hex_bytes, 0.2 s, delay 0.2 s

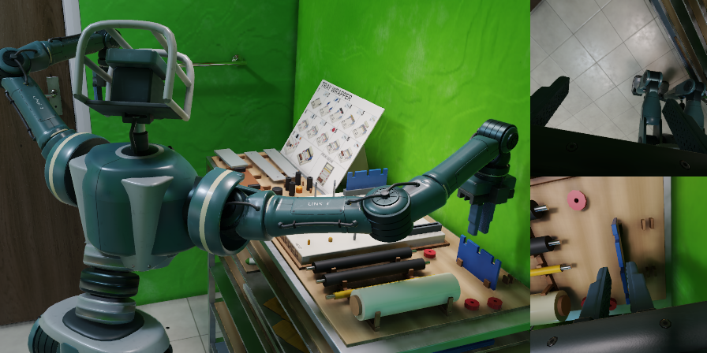R 477 520 1025, -1 100 0, 93 0 38, 20. L -447 423 1570, 0 100 0, 86 0 -51, 110. Base. Camera 640, 1 37 93, 100 -3 0

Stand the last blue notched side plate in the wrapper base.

7F87FF801802809809D26800800800800800800000800800800
